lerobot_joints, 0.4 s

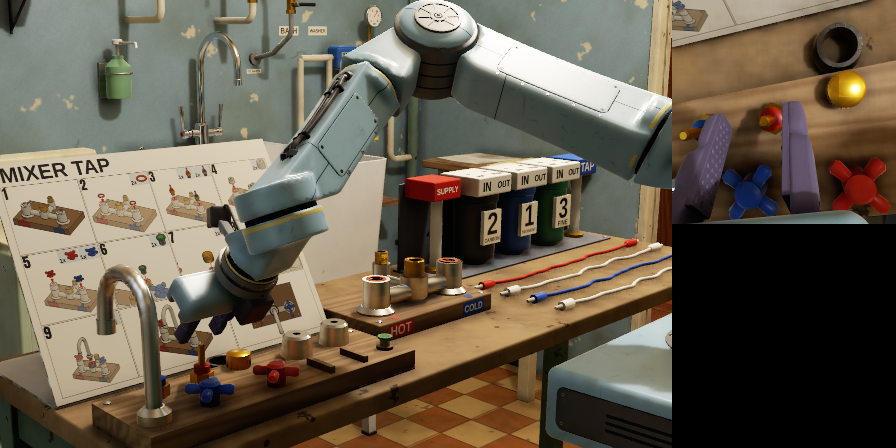R joints -15 65 60 102 -134 91 -83, 501 408 67, 64 -3 -77, -5 -100 0, 35. Torso joints 537. Base. Camera -324 1041 399, 69 -69 -20, -71 -71 0
{"j1.pos": -15.4, "j2.pos": 65.3, "j3.pos": 60.0, "j4.pos": 102.2, "j5.pos": -134.4, "j6.pos": 90.6, "j7.pos": -83.5, "grip.pos": 49, "t1.pos": 536.6, "forward.pos": 0.0, "left.pos": 0.0, "turn_left.pos": 0.0}

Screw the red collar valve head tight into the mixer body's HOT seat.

{"j1.pos": -15.6, "j2.pos": 65.9, "j3.pos": 59.5, "j4.pos": 102.2, "j5.pos": -135.0, "j6.pos": 90.2, "j7.pos": -82.8, "grip.pos": 49, "t1.pos": 536.5, "forward.pos": 0.0, "left.pos": -0.1, "turn_left.pos": 0.0}
